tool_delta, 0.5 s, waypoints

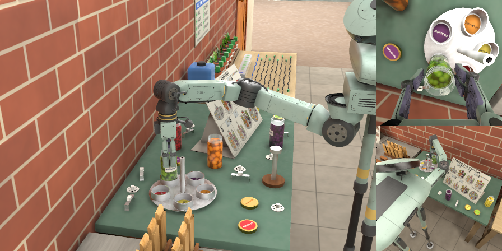R -75 740 1406, 0 100 0, 10 0 -100, 68. Base. Camera 848, 0 40 92, 100 1 0

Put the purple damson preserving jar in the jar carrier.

R528485431500500503516 B500500500
